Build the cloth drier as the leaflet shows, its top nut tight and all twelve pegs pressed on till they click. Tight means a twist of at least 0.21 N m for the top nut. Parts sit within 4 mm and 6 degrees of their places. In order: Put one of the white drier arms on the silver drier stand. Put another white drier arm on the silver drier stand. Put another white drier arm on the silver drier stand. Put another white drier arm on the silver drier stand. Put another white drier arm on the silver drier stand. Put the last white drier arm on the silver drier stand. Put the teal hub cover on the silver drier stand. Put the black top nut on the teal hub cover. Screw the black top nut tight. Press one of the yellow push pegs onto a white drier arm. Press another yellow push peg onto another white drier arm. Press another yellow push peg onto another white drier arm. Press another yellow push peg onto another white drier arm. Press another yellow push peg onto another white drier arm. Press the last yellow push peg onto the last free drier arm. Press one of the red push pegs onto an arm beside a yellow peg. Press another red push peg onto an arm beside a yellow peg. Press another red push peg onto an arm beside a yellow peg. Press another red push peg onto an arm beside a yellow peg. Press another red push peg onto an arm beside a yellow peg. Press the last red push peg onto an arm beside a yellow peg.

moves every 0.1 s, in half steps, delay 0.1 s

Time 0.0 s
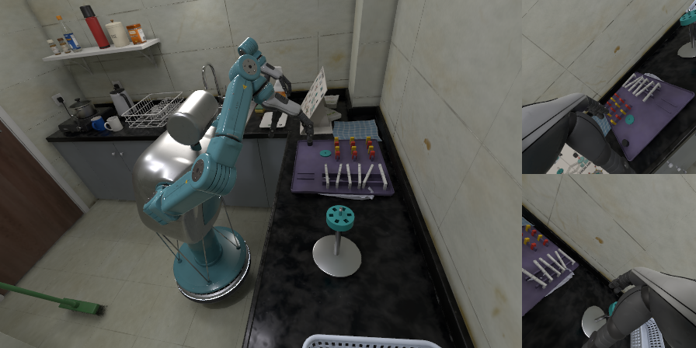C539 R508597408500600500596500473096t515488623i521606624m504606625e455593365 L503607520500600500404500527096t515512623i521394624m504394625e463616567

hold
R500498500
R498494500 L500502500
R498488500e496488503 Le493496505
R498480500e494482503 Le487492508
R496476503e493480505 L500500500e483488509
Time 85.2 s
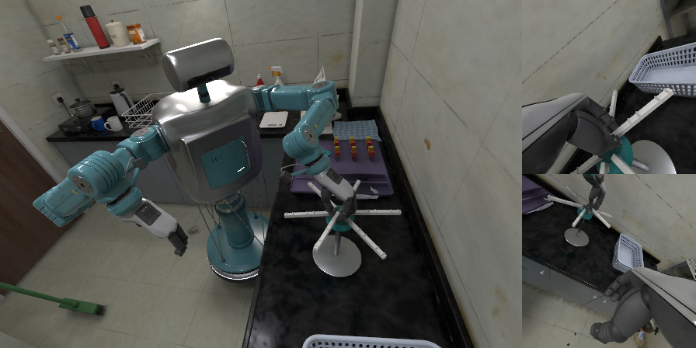C539 R426615335479597516586526455052t515514624i521580625m504580625e356597359 L531632355500600494417503555005t515464624i524444626m507443625e539585440

hold
hold
L500506500
L500514500
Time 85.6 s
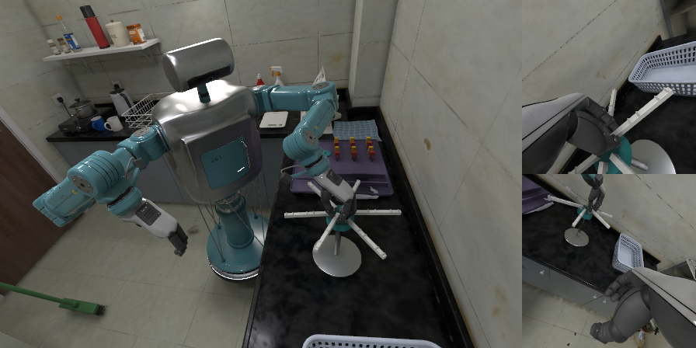C539 R426615335479597516586526455052t515514624i521580625m504580625e356597359 L531633355500600494417503555005t515464624i524444626m507443625e539586440

L500518500
L500516500
hold
hold
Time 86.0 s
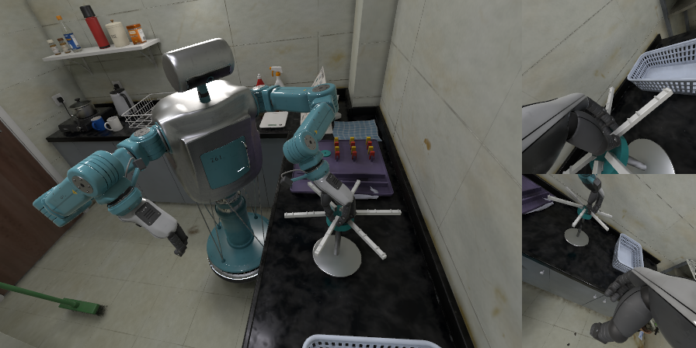C539 R426615335479597516586526455052t515514624i521580625m504580625e356597359 L531636355500600494417503555005t515464624i524444626m507443625e539588440

L500502500
hold
Lt502492498i499505498m499504498
L502498501t501497499i500502499m500501499
Lt500501500i500499500m500499500
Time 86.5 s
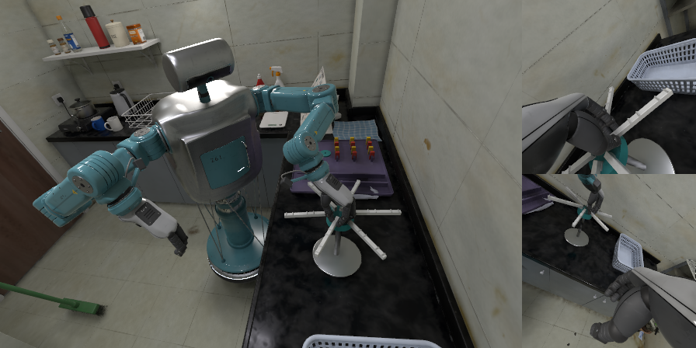C539 R426615335479597516586526455052t515514624i521580625m504580625e356597359 L531636355500600494417503555005t515464625i524444626m507443625e539588440

L500496500t500501500i500499500m500498500
L500494500t500502500i500498500m500498500
L500492500t500502500i500498500m500497500
L500490500t500505500i500494500m500495500
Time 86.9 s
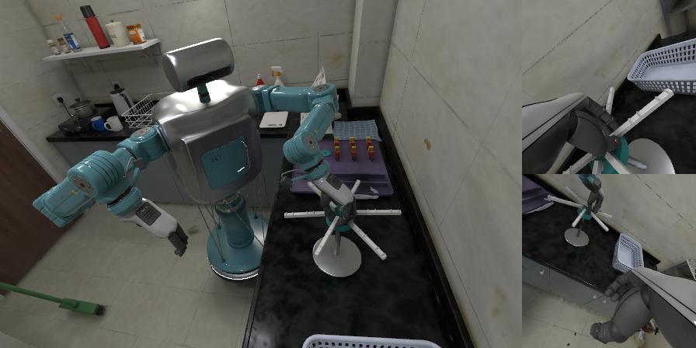C539 R426615335479597516586526455052t515514624i521580625m504580625e356597359 L531635355500600494417503555009t516466625i524442626m506441625e539588440

L500482500i500494500
L500474500
L500468500
L499462504t500501500m500499500e496472505
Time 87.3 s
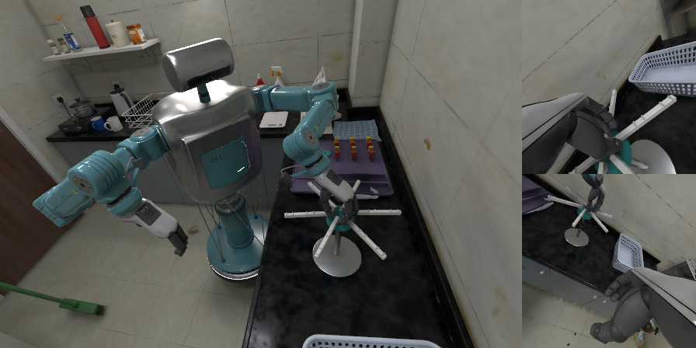C539 R426615335479597516586526455052t515514624i521580625m504580625e356597359 L531632355500600494417503555019t515470625i524436626m507436625e539586440

L504448524500506500500t500507500i500494500m500494500
L509440550500512500500t500512500i500488500m500488500
L516456586502518501500t500517500i500484500m500484500
L522478614503524500500t500518500i500482500m500482500
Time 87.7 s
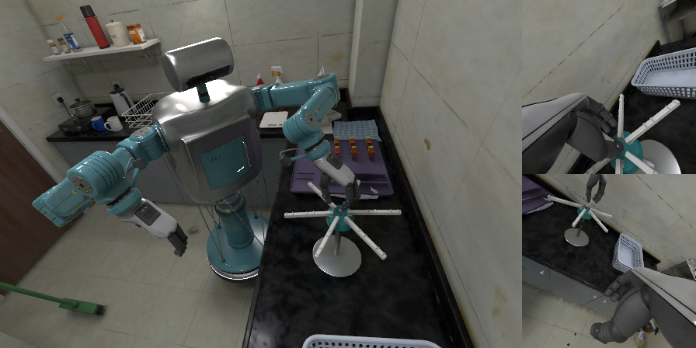C539 R426615335479597516586526455052t515514624i521580625m504580625e355596359 L532621361499600494419503559030t515476625i524431626m507431625e542580446

L524492628503528500500t500514500i500487500m500486500
L524498631503530500500e562510635
L524500631503530500500e548514639
L524502631502530501500
